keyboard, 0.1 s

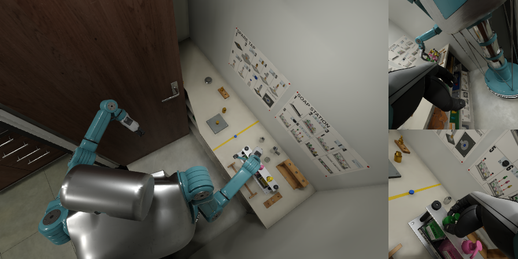R 316 1180 267, 1 100 3, 68 -3 73, 18, tips 15 30 124, 23 63 125, 5 63 125. L -351 1098 391, 3 100 -2, -88 3 48, 45, tips 16 -17 125, 24 -76 126, 6 -77 126. Base. Camera 2169, -2 94 34, 100 2 0

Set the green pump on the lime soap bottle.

R> e12 x15 L> x1
